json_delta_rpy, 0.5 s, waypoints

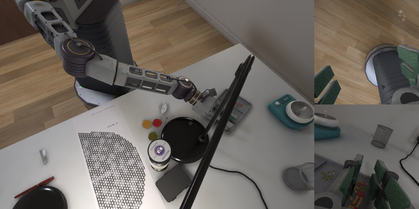R 909 -423 49, 92 -29 -26, -29 -96 3, 25. L 466 142 232, 0 0 -100, 0 -100 0, 112. Camera 739 -772 691, -17 47 -87, 96 29 -4

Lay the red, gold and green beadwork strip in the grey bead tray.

{"right": {"position": {"x": -40.0, "y": 32.1, "z": 67.0}, "rotation": {"roll": 1.1, "pitch": 3.0, "yaw": -4.1}, "grip": 0.38}, "left": {"position": {"x": -0.3, "y": 0.5, "z": 0.2}, "rotation": {"roll": 0.0, "pitch": -0.1, "yaw": 0.0}}}
